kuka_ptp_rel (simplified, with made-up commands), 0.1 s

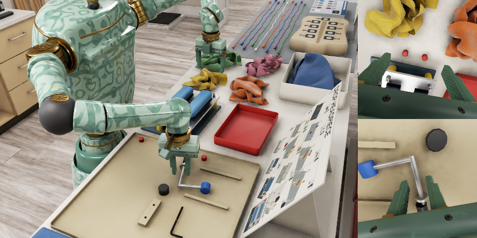R joints 104 46 -105 97 -117 90 99, 531 -250 40, 0 0 -100, -97 -26 0, 30. L joints 124 56 -111 123 -111 98 -59, 432 242 132, -1 1 -100, 100 -5 -1, 90. Torso joints 241. Base. Camera 881 -894 737, -39 72 -57, 90 44 -6

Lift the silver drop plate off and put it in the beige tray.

R: PTP_REL {A1 1.30, A2 -0.02, A3 -0.22, A4 1.46, A5 0.39, A6 0.66, A7 -4.11}
L: PTP_REL {A1 -0.30, A2 -1.22, A3 0.42, A4 0.07, A5 -0.05, A6 -0.04, A7 1.33}
